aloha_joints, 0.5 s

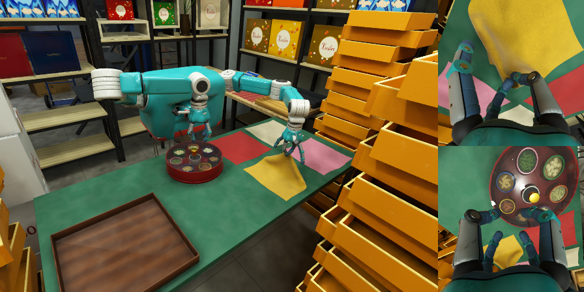R joints 113 56 -82 112 -65 86 151, 397 -131 190, 0 0 -100, -30 95 0, 48, tips 0 -30 123, 31 0 124, 0 31 123, -31 0 123. L joints 90 41 -68 63 -90 95 -49, 595 202 98, 0 1 -100, -1 -100 -1, 0, tips 0 8 122, 76 0 121, 0 -3 118, -76 0 122. Torso joints 321. Base. Camera 1097 -560 648, -68 52 -52, 59 81 4
[1.570, 0.708, -1.192, 1.105, -1.571, 1.655, -0.859, 0.00, 0.000, 0.008, 0.122, 0.076, 0.000, 0.121, 0.000, -0.003, 0.118, -0.076, 0.000, 0.122, 1.976, 0.974, -1.435, 1.946, -1.139, 1.492, 2.628, 0.38, 0.000, -0.030, 0.123, 0.031, 0.000, 0.124, 0.000, 0.031, 0.123, -0.031, 0.000, 0.123, 0.321, 0.000, 0.000, 0.000]

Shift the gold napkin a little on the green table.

[1.609, 0.619, -1.197, 1.053, -1.570, 1.664, -0.815, 0.00, 0.000, -0.016, 0.104, 0.075, 0.000, 0.122, 0.000, 0.022, 0.096, -0.076, 0.000, 0.121, 1.976, 0.973, -1.435, 1.946, -1.139, 1.492, 2.628, 0.38, 0.000, -0.031, 0.123, 0.031, 0.000, 0.124, 0.000, 0.031, 0.123, -0.031, 0.000, 0.123, 0.321, 0.000, 0.000, 0.000]
